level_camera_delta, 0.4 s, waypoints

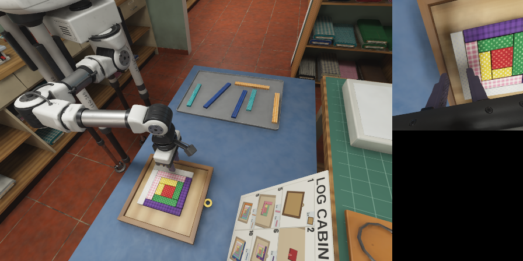R -128 577 339, 0 100 0, -25 0 -97, 32. Base. Camera 638, -7 77 64, 100 9 0

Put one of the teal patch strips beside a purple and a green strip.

R610477616500445500500 B500500500
